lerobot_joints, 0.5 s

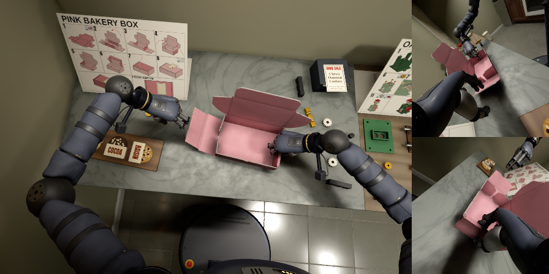R joints 37 40 -57 98 76 -59 -43, 458 -103 46, 1 0 -100, 12 99 0, 13, tips 15 33 125, 24 61 125, 6 61 126, -10 40 66, -22 39 60. L joints 53 57 -60 81 117 -75 -84, 500 279 140, -1 -14 -99, 8 99 -14, 44, tips 15 -17 124, 24 -76 126, 6 -77 125, -10 -40 66, -22 -39 59. Torso joints 844. Base. Camera 245 155 947, 26 1 -97, 10 -100 1
{"right_j1.pos": 36.8, "right_j2.pos": 40.0, "right_j3.pos": -57.4, "right_j4.pos": 98.1, "right_j5.pos": 75.5, "right_j6.pos": -59.3, "right_j7.pos": -43.2, "right_grip.pos": 14, "right_thumb_x.pos": 14.9, "right_thumb_y.pos": 32.5, "right_thumb_z.pos": 124.5, "right_index_x.pos": 23.9, "right_index_y.pos": 60.7, "right_index_z.pos": 125.3, "right_middle_x.pos": 6.4, "right_middle_y.pos": 60.8, "right_middle_z.pos": 125.7, "right_ring_x.pos": -10.2, "right_ring_y.pos": 40.2, "right_ring_z.pos": 66.2, "right_little_x.pos": -21.7, "right_little_y.pos": 39.0, "right_little_z.pos": 59.8, "left_j1.pos": 52.7, "left_j2.pos": 57.5, "left_j3.pos": -60.5, "left_j4.pos": 81.3, "left_j5.pos": 116.5, "left_j6.pos": -75.0, "left_j7.pos": -83.6, "left_grip.pos": 46, "left_thumb_x.pos": 15.1, "left_thumb_y.pos": -17.2, "left_thumb_z.pos": 124.0, "left_index_x.pos": 24.0, "left_index_y.pos": -76.3, "left_index_z.pos": 125.6, "left_middle_x.pos": 6.0, "left_middle_y.pos": -76.7, "left_middle_z.pos": 125.1, "left_ring_x.pos": -9.7, "left_ring_y.pos": -40.2, "left_ring_z.pos": 65.6, "left_little_x.pos": -21.7, "left_little_y.pos": -39.2, "left_little_z.pos": 59.3, "t1.pos": 844.1, "forward.pos": 0.0, "left.pos": 0.0, "turn_left.pos": 0.0}

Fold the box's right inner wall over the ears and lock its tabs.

{"right_j1.pos": 36.8, "right_j2.pos": 39.8, "right_j3.pos": -57.4, "right_j4.pos": 98.3, "right_j5.pos": 74.6, "right_j6.pos": -59.1, "right_j7.pos": -41.1, "right_grip.pos": 3, "right_thumb_x.pos": 14.9, "right_thumb_y.pos": 37.5, "right_thumb_z.pos": 124.5, "right_index_x.pos": 23.9, "right_index_y.pos": 55.7, "right_index_z.pos": 125.3, "right_middle_x.pos": 6.4, "right_middle_y.pos": 54.8, "right_middle_z.pos": 125.7, "right_ring_x.pos": -10.4, "right_ring_y.pos": 40.5, "right_ring_z.pos": 67.5, "right_little_x.pos": -21.2, "right_little_y.pos": 39.2, "right_little_z.pos": 59.0, "left_j1.pos": 52.8, "left_j2.pos": 57.4, "left_j3.pos": -60.6, "left_j4.pos": 81.5, "left_j5.pos": 116.3, "left_j6.pos": -75.0, "left_j7.pos": -83.4, "left_grip.pos": 46, "left_thumb_x.pos": 15.2, "left_thumb_y.pos": -17.3, "left_thumb_z.pos": 124.0, "left_index_x.pos": 24.0, "left_index_y.pos": -76.4, "left_index_z.pos": 125.6, "left_middle_x.pos": 5.9, "left_middle_y.pos": -76.8, "left_middle_z.pos": 125.0, "left_ring_x.pos": -9.7, "left_ring_y.pos": -40.1, "left_ring_z.pos": 65.4, "left_little_x.pos": -21.4, "left_little_y.pos": -38.9, "left_little_z.pos": 59.6, "t1.pos": 843.9, "forward.pos": 0.0, "left.pos": 0.0, "turn_left.pos": 0.0}
